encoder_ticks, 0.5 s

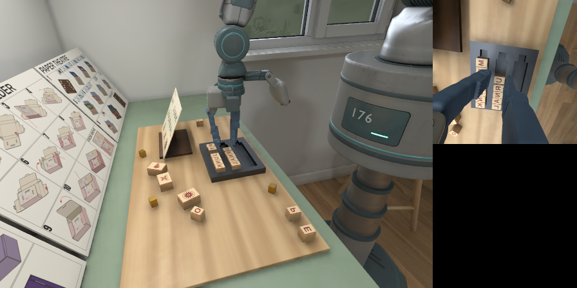R joints 27 48 117 1 14 -90, 446 -215 66, 1 0 -100, -88 47 -1, 28. Torso joints 299. Base. Camera 768 242 381, -44 -74 -51, -84 53 -4
2360,2596,3378,2055,2211,1022,28,299,0,0,2048

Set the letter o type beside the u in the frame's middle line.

2290,2604,3313,2055,2271,1712,34,299,0,0,2048
